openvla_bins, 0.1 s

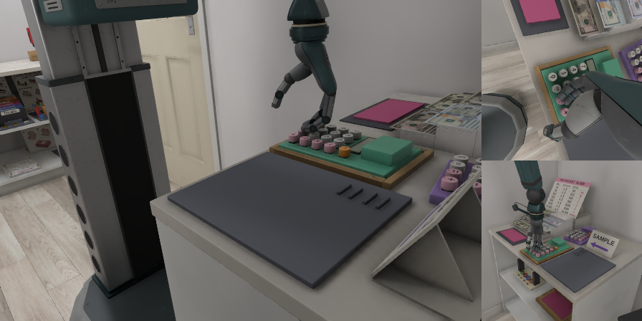R 100 -91 678, -50 70 51, 80 60 -2, 55, tips 15 12 125, 21 82 125, 4 82 125. Camera 1041, -7 -91 -40

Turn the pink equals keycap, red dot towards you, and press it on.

128 128 128 129 129 128 151 128 128 128 128 128 128 128 128 128
